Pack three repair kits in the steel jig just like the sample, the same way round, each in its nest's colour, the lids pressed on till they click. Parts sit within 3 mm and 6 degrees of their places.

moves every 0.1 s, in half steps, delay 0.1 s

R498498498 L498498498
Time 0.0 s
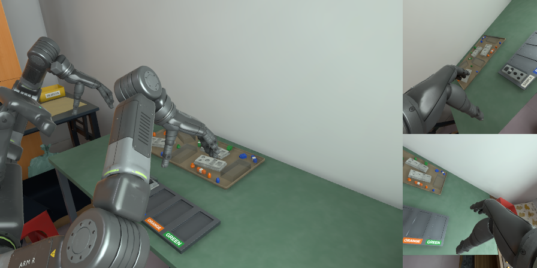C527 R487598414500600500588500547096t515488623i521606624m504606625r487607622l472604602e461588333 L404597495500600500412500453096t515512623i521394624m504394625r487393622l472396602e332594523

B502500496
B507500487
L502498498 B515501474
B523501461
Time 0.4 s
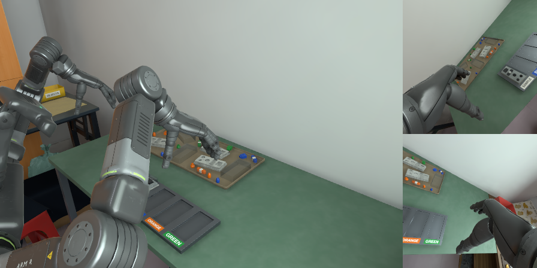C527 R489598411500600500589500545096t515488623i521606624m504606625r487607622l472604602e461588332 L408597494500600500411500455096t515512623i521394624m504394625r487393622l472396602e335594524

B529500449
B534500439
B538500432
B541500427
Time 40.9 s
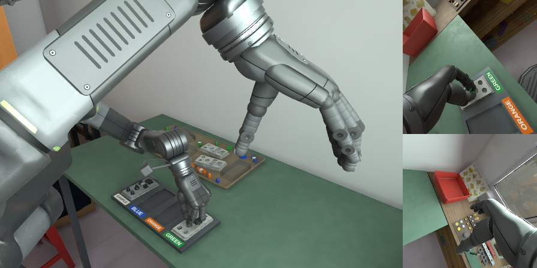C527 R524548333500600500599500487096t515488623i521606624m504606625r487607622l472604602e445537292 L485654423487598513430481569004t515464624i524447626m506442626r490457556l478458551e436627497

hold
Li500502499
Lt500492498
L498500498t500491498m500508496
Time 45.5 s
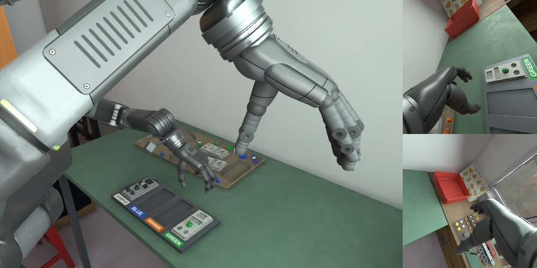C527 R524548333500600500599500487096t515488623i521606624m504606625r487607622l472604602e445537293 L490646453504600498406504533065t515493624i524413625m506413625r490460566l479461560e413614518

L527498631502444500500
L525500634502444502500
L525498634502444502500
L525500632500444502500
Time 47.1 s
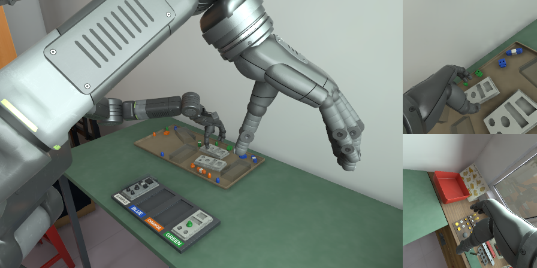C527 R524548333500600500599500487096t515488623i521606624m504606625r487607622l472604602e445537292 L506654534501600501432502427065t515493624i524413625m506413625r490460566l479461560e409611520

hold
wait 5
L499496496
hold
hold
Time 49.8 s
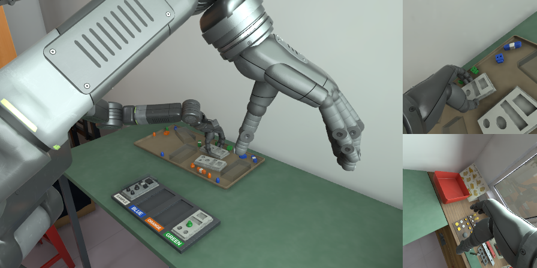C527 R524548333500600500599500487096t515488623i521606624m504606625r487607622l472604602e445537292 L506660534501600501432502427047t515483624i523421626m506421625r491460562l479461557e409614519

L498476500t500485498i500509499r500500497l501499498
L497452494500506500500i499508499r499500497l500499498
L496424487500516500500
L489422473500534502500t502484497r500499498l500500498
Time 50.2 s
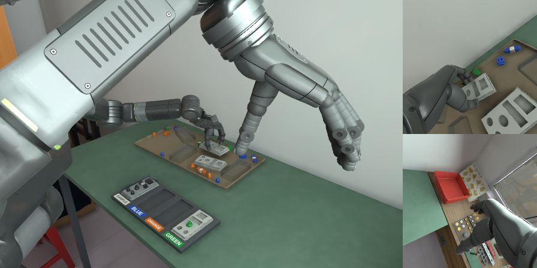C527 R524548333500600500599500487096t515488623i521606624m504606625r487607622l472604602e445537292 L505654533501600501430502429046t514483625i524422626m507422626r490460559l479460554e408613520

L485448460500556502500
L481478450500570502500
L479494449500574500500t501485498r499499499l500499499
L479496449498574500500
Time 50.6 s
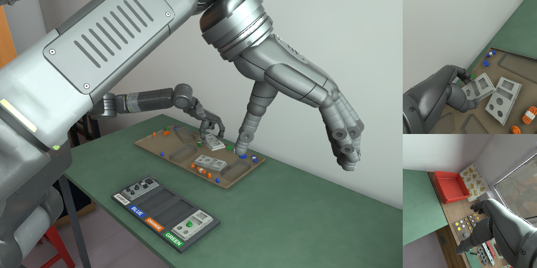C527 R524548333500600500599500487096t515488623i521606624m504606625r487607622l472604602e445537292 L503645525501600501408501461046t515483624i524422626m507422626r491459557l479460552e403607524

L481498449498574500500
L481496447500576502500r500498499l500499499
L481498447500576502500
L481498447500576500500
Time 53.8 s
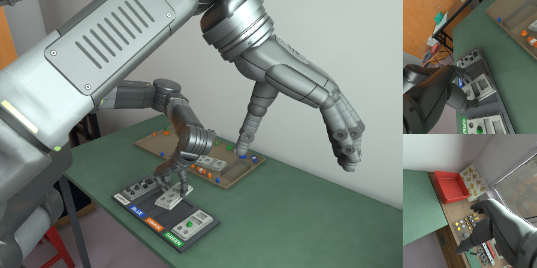C527 R524548333500600500599500487096t515488623i521606624m504606625r487607622l472604602e445537292 L473647443502600495581495441046t515483625i524422626m506422626r490457556l478458551e464590500

L493540485498522500500e522486474
L497538496e512490486
L498524500500500500500e507492493
L498512500e503494495
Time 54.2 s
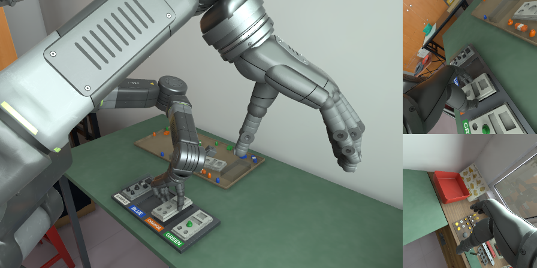C527 R524548332500600500599500487096t515488623i521606624m504606625r487607622l472604602e445537292 L471654440501600494571495430046t515483625i524422626m506422626r490457556l478458551e469586494

L498504500500500500500
hold
L498498500
hold
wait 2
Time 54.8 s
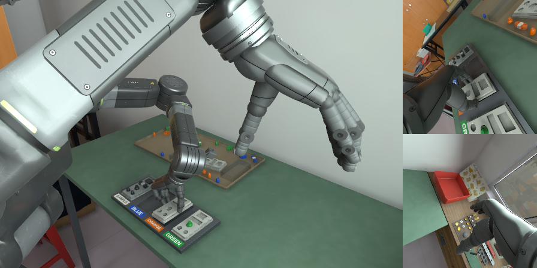C527 R524548333500600500599500487096t515488623i521606624m504606625r487607622l472604602e445537292 L471656440501600494571495430046t515483625i524422626m506422626r490457556l478458551e470586493

hold
L498498500
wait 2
L500502502496500503500
L500506502494500503500
L500508502
L500506502
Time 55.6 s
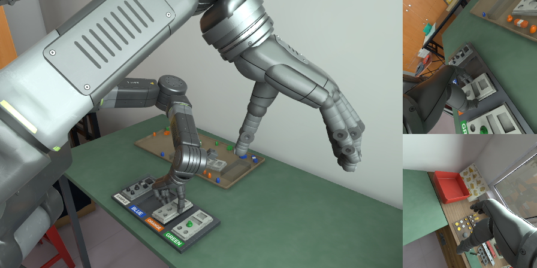C527 R524548333500600500599500487096t515488623i521606624m504606625r487607622l472604602e445537292 L472657440500600492572494430046t515483625i524422626m506422626r490457556l478458551e469586494

L499502504
L499500506
L499502504505500503500
L500504500509500505500
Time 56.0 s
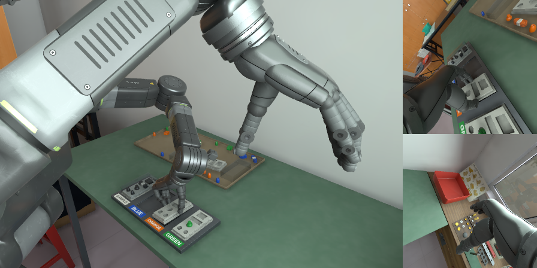C527 R524548333500600500599500487096t515488623i521606624m504606625r487607622l472604602e445537292 L472658441500600492572495430046t515483625i524422626m506422626r490457556l478458551e469586495

L499504496511500504500e516500475
L499504496511500502500t502484497i500507499m499507498
L497502496e513490483
L498500498e510486488
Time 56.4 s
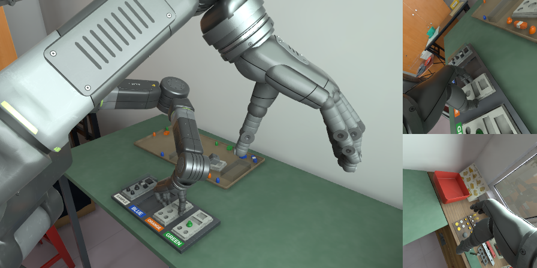C527 R524548332500600500599500487096t515488623i521606624m504606625r487607622l472604602e445537292 L472659441497600499572501430046t515483625i524422625m506422625r490457556l478458551e471587491

hold
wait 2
Lt501489499i500506500m500506499
Lt500496500i500502500m500502500
Lt500501500i500499500m500499500
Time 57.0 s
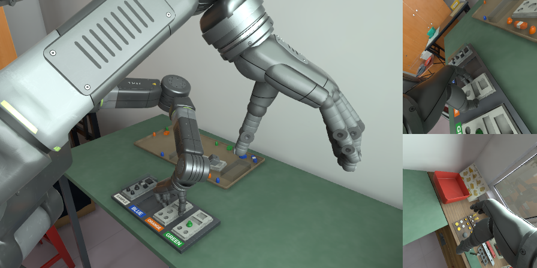C527 R524548333500600500599500487096t515488623i521606624m504606625r487607622l472604602e445537292 L472659441497600499572502430047t515484625i524422626m506422625r490457556l478458551e472585490

Lt500501500m500499500
Lt500501500i500498500m500498500
Lt500502500i500497500m500497500
Lt500506500i500495500m500495500r500501501l500501501
Lt500508500i500494500m500494500r500501502
Lr500502506l500501504
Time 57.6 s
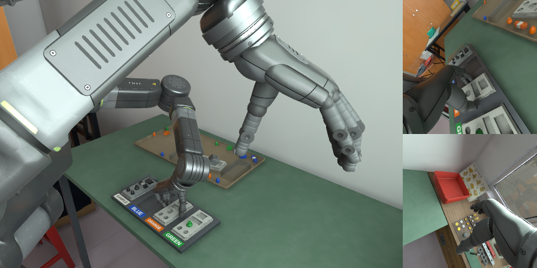C527 R524548333500600500599500487096t515488623i521606624m504606625r487607622l472604602e445537292 L472659441497600499572502430055t515487625i524418626m506418626r490457556l478459551e472585490

Lt500503500r500501504
Ll501501506
Lr500502503l501500503
L498496500r500502503l500500503
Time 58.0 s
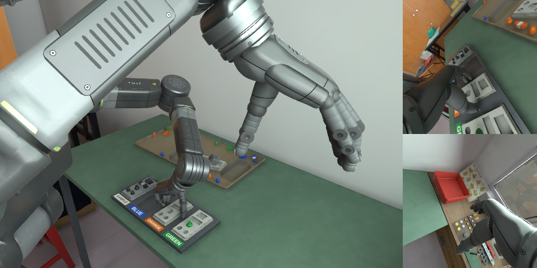C527 R524548333500600500599500487096t515488623i521606624m504606625r487607622l472604602e445537292 L472659441497600499572502430065t515493625i524414626m506414626r490459561l478460556e472585490

L498488500i499500500r500501503l500500502
L498474500
L500452498r500499501e503470506
L500436498r500499501l501501501e507448503
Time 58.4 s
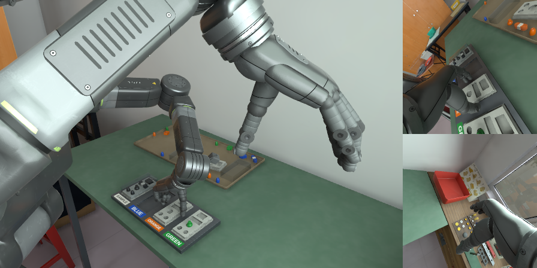C527 R524548333500600500599500487096t515488623i521606624m504606625r487607622l472604602e445537292 L472657441497600499572502430065t515494625i524413626m506414626r490461564l478460559e472584490

L498442500r500499501e506450501
L498460500
L498480500r500500501
hold
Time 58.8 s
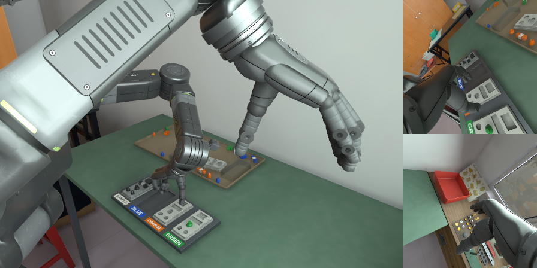C527 R524548332500600500599500487096t515488623i521606624m504606625r487607622l472604602e445537292 L472646441497600499572501430065t515494625i523413626m506413626r490460566l479461560e473575491

hold
hold
Li500499500m500501499
Lt500504500i498494500m499512496
Lt500511500i495487500m499530482
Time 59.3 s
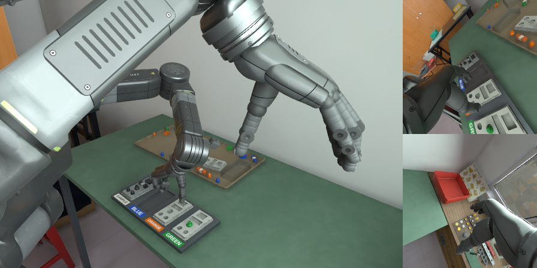C527 R524548333500600500599500487096t515488623i521606624m504606625r487607622l472604602e445537292 L472645441497600499572502430065t515494625i523413626m506415625r490460566l479461560e473575491

Lt500516499i494484499m500536464
Lt500514498i494488498m501527461
Lm501512473
hold
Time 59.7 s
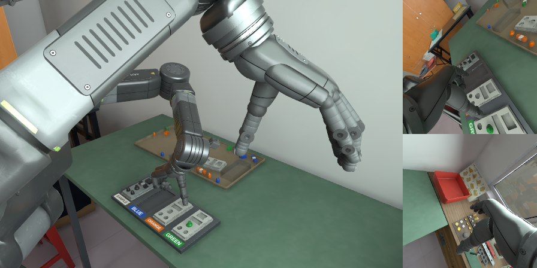C527 R524548333500600500599500487096t515488623i521606624m504606625r487607622l472604602e445537292 L472646441497600499572502430071t515510624i516395624m506454585r490460566l479461560e473575491

Lm500502493
Lm500500495
hold
hold
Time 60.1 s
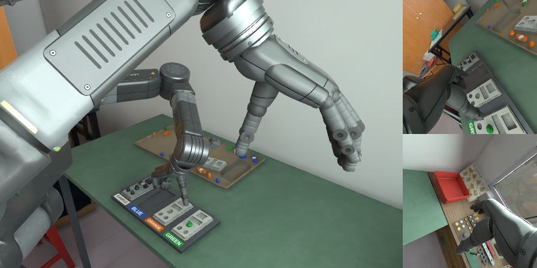C527 R524548333500600500599500487096t515488623i521606624m504606625r487607622l472604602e445537292 L472646441497600499572502430071t515512623i515396624m506456574r490460566l479461560e473575491

hold
L502502498498496500500t500489501i500505501
L505504493496488503500t500484501i500511501
L513504483491476508500t500485501i500512501
L522500474488462510500t500487500i500508499
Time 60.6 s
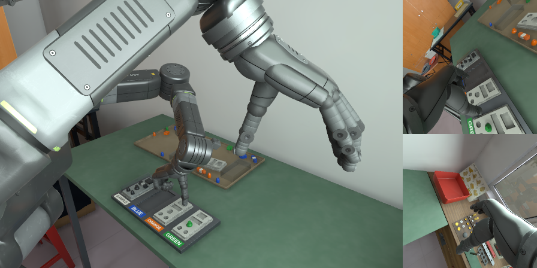C527 R524548333500600500599500487096t515488623i521606624m504606625r487607622l472604602e445537292 L473646440495600497575502434054t515499624i515406626m506456574r490460566l479461560e473576491

L529500467482450511500t500486500i500508499
L530500464477444510500t500487500i500510500
L530500462475442508500t500488500i500512500e487512519
L528500463477444506500t500491500i500512500
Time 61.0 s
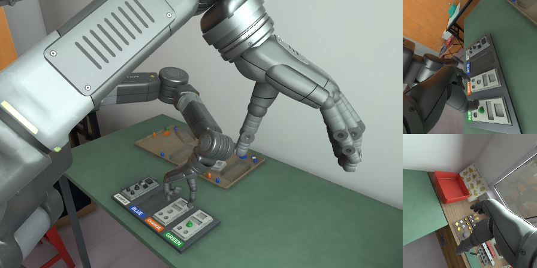C527 R524548332500600500599500487096t515488623i521606624m504606625r487607622l472604602e445537292 L478647432491598482593501464032t515484624i515417626m506456574r490460566l479461560e471579493

L525500467478450504500t500492500i500512500
L520502474482460503500t500502500i500503500
L513506481486472500500t500497499i500506499m500500499r500500499l500500499
L508512488490480500500t500499500i500503500m501500500r499500500
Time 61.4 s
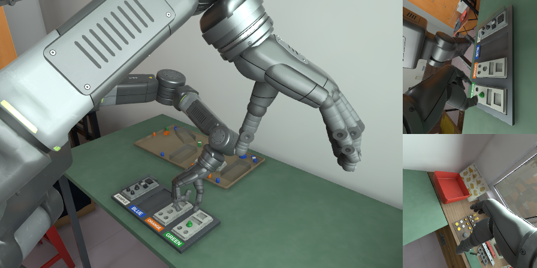C527 R524548333500600500599500487096t515488623i521606624m504606625r487607622l472604602e445537292 L484647426497594467600502495020t515478624i515428626m506456574r490460566l479461560e469581497

L503512493t500497500i500505500
L500510498t500497500m500500501
Lt500498500
Lt500494499i500506499m499500499r501499499l500500499
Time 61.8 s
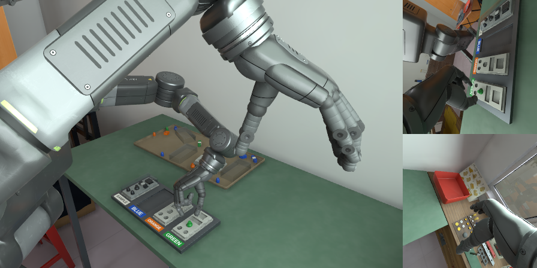C527 R524548333500600500599500487096t515488623i521606624m504606625r487607622l472604602e445537292 L485650424499593464600502501014t515474624i516433625m507456574r489460566l479461559e467583498

Lt500501500i500501500m499500500r501500500l500500501
Lt500497499i500504499m500500499l501500500
Lt500501501i500498501m500500501l500500501
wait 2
Li499500500
hold
L498494502500498500500t500499500
L499484508500494500500
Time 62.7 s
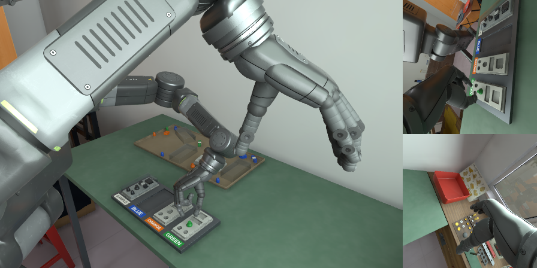C527 R524548333500600500599500487096t515488623i521606624m504606625r487607622l472604602e445537292 L485650424499593464600501501012t515472625i515434626m506457574r490460566l478461560e467584498

L503480530502480500500
L508484559506464501500e461480554
L513490587509446503500e438480574
L516494603507436503500e424480578
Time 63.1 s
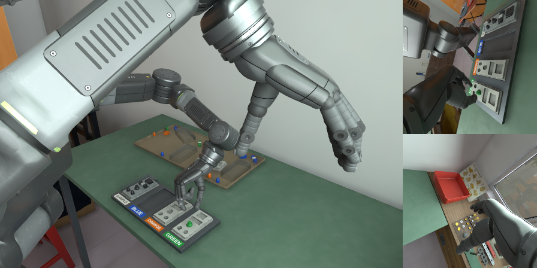C527 R524548332500600500599500487096t515488623i521606624m504606625r487607622l472604602e445537292 L486647430504594466599501514011t515472625i515434626m506457574r490460566l478461560e463581504

L518498613507430505500e418478575
L518498613509430505500
L518498613509430507500
L520496612507428507500
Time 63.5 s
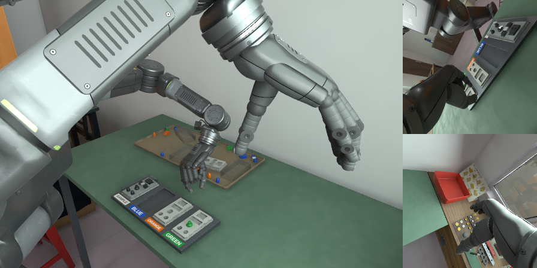C527 R524548333500600500599500487096t515488623i521606624m504606625r487607622l472604602e445537292 L490647453515596475582502557011t515472625i515434626m506457574r490460566l478461560e447577519

L520496612506428509500
L521498612504430510500
L521498612504430510500
L521498612504430510500
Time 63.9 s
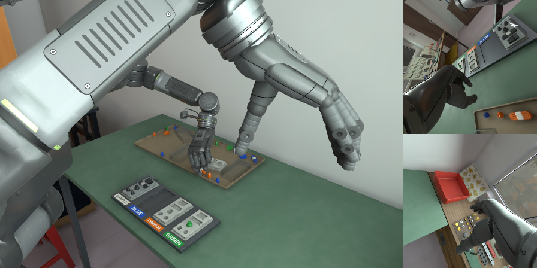C527 R524548333500600500599500487096t515488623i521606624m504606625r487607622l472604602e445537292 L494646476518598487544504590011t515472625i515434626m506457574r490460566l478461560e432574527

L521496612501430508500
L522496614501428508500
L522496614499430508500
L522496614497430509500
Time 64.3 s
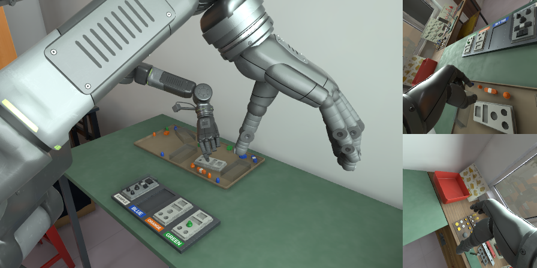C527 R524548333500600500599500487096t515488623i521606624m504606625r487607622l472604602e445537292 L499647500515599497496504600011t515472625i515434626m506457574r490460566l478461560e423572530

L522498614497430509500
L522498614495428509500
L520498614495430507500
L522496614495430505500
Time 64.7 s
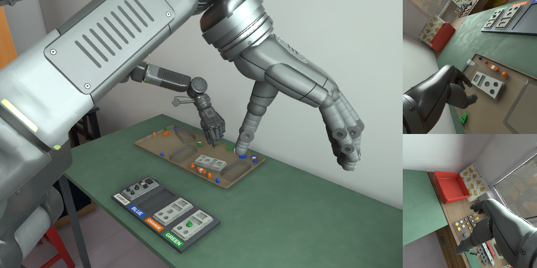C527 R524548333500600500599500487096t515488623i521606624m504606625r487607622l472604602e445537292 L504647523509600500449505586011t515472625i515434626m506457574r490460566l478461560e420572531

L520502604495436505500
L518512592494442503500
L512524567496458503500
L506532533498478502500
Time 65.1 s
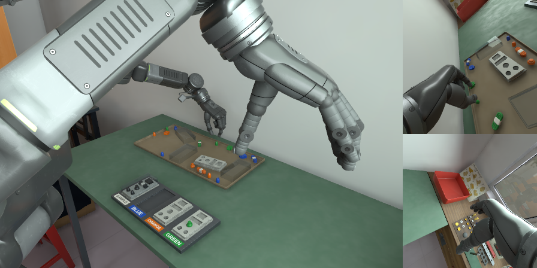C527 R524548333500600500599500487096t515488623i521606624m504606625r487607622l472604602e445537292 L508648545505600498416505554011t515472625i515434626m506457574r490460566l478461560e422573530

L502530510500492500500e521506494
L500520500
L500508500
L497504496502500500500
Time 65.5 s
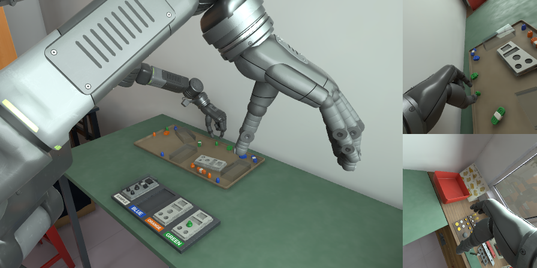C527 R524548333500600500599500487096t515488623i521606624m504606625r487607622l472604602e445537292 L509654550505600497411506545011t515472625i515434626m506457574r490460566l478461560e426575529

hold
hold
L498496498
hold
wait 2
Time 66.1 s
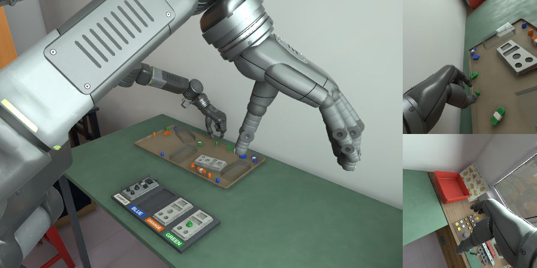C527 R524548333500600500599500487096t515488623i521606624m504606625r487607622l472604602e445537292 L509655549505600498411505545011t515472625i515434626m506457574r490460566l478461560e426575529

hold
L498496498
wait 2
L498508498
L498520498
L498526498
L498524498
L498512498
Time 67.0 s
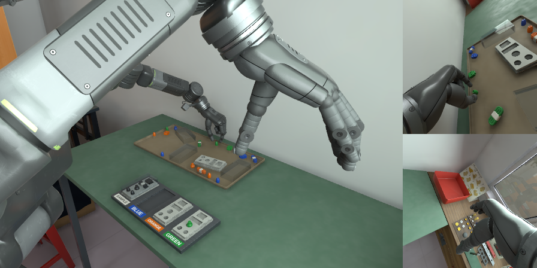C527 R524548333500600500599500487096t515488623i521606624m504606625r487607622l472604602e445537292 L508658549505600497411505545011t515472625i515434626m506457574r490460566l478461560e427576528

hold
hold
hold
L498498498
hold
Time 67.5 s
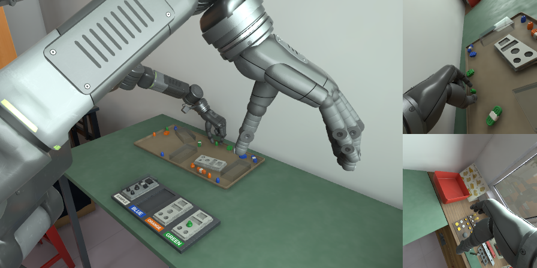C527 R524548333500600500599500487096t515488623i521606624m504606625r487607622l472604602e445537292 L508660549505600498411505545011t515472625i515434626m506457574r490460566l478461560e428577528

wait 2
Lt500494500i501507500
hold
Lt500494500i501507500
Lt500495500i501507500
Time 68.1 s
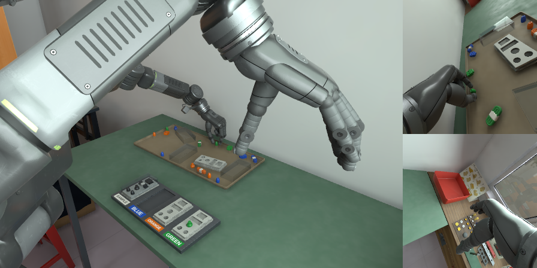C527 R524548333500600500599500487096t515488623i521606624m504606625r487607622l472604602e445537292 L508660549505600498411505545004t515467625i516439626m506456574r490460566l478461560e428577528

hold
Lt500495498i500506497m500500499l501500499
Lt500491497i501509496m500500497r500500497l501500497
Lt501488496i502510496
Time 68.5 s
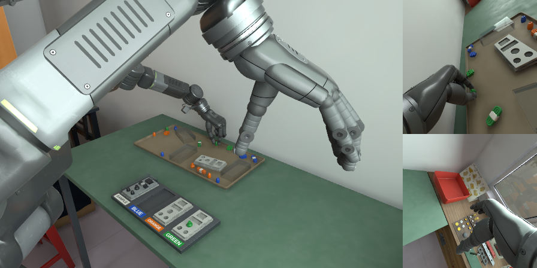C527 R524548333500600500599500487096t515488623i521606624m504606625r487607622l472604602e445537292 L508660549505600498411505545001t515466625i516443627m506456574r490460566l479461560e428577528

L500490498t501487496i502511496m500500497r500500497l501500497
L500476498m500500497r500500497l501499497
L498452490i501512496m500500497
L494426477500502502500m500500497r500500497l500500498
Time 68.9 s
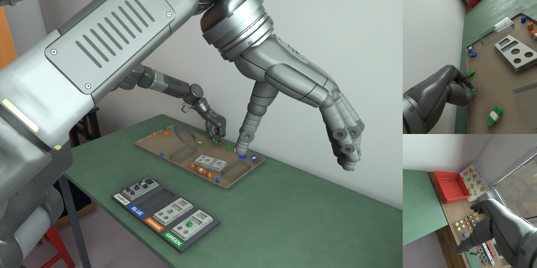C527 R524548333500600499599500487096t515488623i521606624m504606625r487607622l472604602e445537292 L508659549505600498411505545000t515464625i516443626m506456570r491460562l479461556e428577528

L486424446503506504500t502488496i502512496m500500497r500500497l500500498
L480446406503512506500t502487496m500500497l500500498
L476472376503516506500m500500497r499499498l500499498
L475488366503516508500
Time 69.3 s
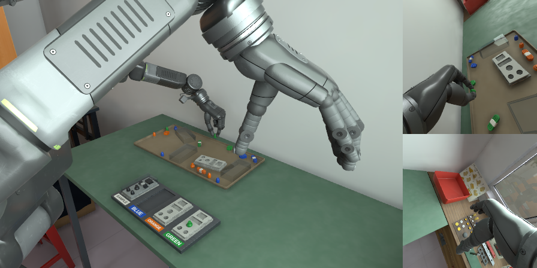C527 R524548333500600500599500487096t515488623i521606624m504606625r487607622l472604602e445537292 L506647539503600499413503548000t515464625i516443626m506456567r491460559l479460553e417571531

L474496364503516508500m500500497l500499499
L474498362503516508500m500499498r500499499l500499499
L474498364503516508500
L472498363505516507500
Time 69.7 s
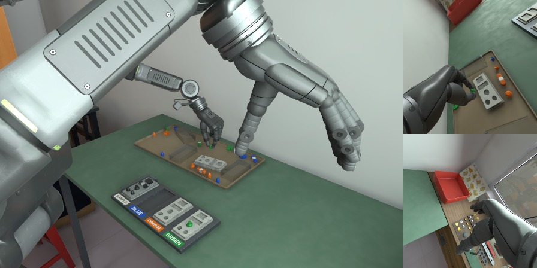C527 R524548333500600500599500487096t515488623i521606624m504606625r487607622l472604602e445537292 L501646513498600502418497558000t515464625i516443626m506456564r490459557l479459552e412569532

L472498363505518507500m500500499r500499499
L472498365505516507500
L474498364505516505500
L474498362505516505500
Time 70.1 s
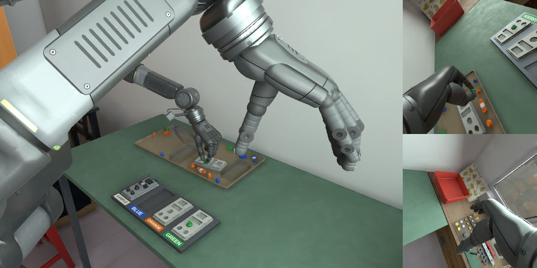C527 R524548333500600500599500487096t515488623i521606624m504606625r487607622l472604602e445537292 L496646486493600507426491567000t515464625i516443626m506455563r490458556l478459551e417570532

L472498365505516507500
L472498365505516507500
L472498365505516505500
L474496364505516505500
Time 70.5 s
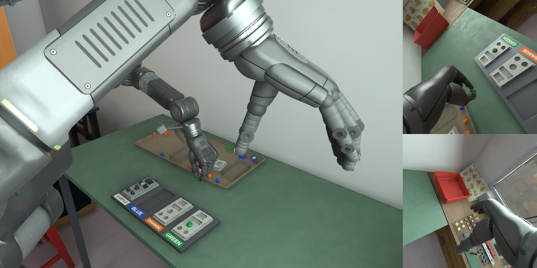C527 R524548333500600499599500487096t515488623i521606624m504606625r487607622l472604602e445537293 L491646458490599512435485574000t515464625i516443626m506455563r490458556l478459551e430575528

L472498365505516505500e603532437
L472498365507516505500e608532420
L472504375507516503500e599530414
L477514392505512503500e581530417
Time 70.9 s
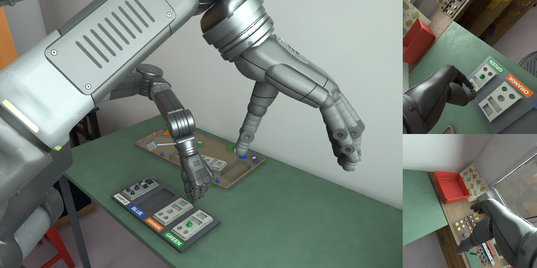C527 R524548333500600499599500487096t515488623i521606624m504606625r487607622l472604602e445537293 L486646432488598517444479580000t515464625i516443626m506455563r490458556l478459551e451582516

L483526424504508501500
L489536459502504502500
L496534487500502500500
L498524498
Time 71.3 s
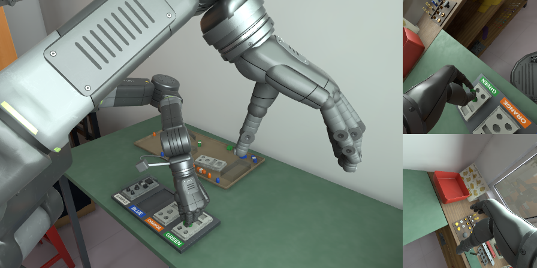C527 R524548332500600500599500487096t515488623i521606624m504606625r487607622l472604602e445537292 L483651415487597521450475583000t515464625i516443626m506455563r490458556l478459551e463588502

L498512500
hold
hold
hold
